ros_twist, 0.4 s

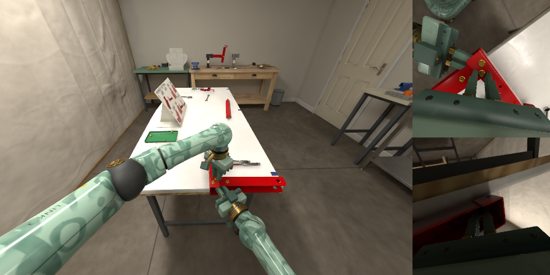R 546 -45 36, 87 49 1, -49 87 0, 10. L 556 -45 70, 0 0 -100, 75 66 0, 17. Base. Head 0 35. Camera 178 0 532, 82 0 -57, 0 -100 0

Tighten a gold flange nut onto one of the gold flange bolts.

right_twist: {linear: {x: 0.000, y: 0.000, z: 0.000}, angular: {x: 0.00, y: 0.00, z: 0.00}}
right_gripper: {position: 0.000}
left_twist: {linear: {x: 0.004, y: 0.011, z: 0.001}, angular: {x: -0.01, y: 0.02, z: 2.09}}
left_gripper: {position: 0.017}
cmd_vel: {linear: {x: 0.000, y: 0.000}, angular: {z: 0.000}}
head: {pan: 0.00, tilt: 0.00}
